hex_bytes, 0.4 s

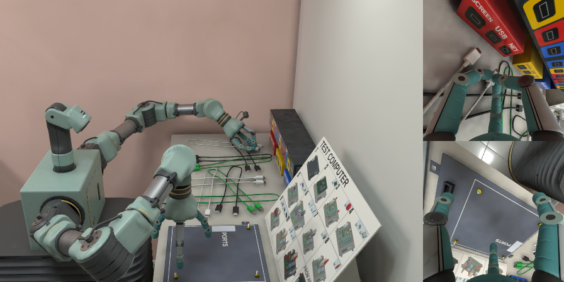R -81 722 961, 0 100 0, -2 0 100, 142, tips 0 -82 147, 71 41 147, -71 41 147. L 173 781 1683, 74 59 -32, 54 -81 -24, 5, tips 0 6 141, 13 -3 144, -13 0 143. Base. Camera 805, 0 41 91, 100 0 0

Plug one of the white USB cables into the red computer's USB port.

8008008008008008000008008008008008008008008008007FD899790800800800F18800800800800800800800800800800800800
